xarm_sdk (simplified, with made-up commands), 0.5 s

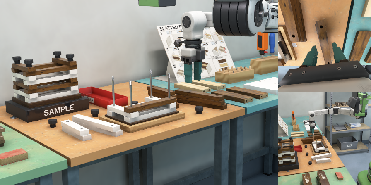R 837 -250 903, 0 0 -100, 29 -96 0, 48. Base. Camera -577 856 1280, 83 -50 -23, -52 -85 -3
arm.set_servo_cartesian([837.4, -250.2, 902.6, 180.0, -0.2, 16.9])
arm.set_gripper_position(435)
base.move(0.0, 0.0, 0.0)

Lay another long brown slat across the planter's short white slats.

arm.set_servo_cartesian([836.7, -249.3, 850.4, 180.0, -0.2, 16.9])
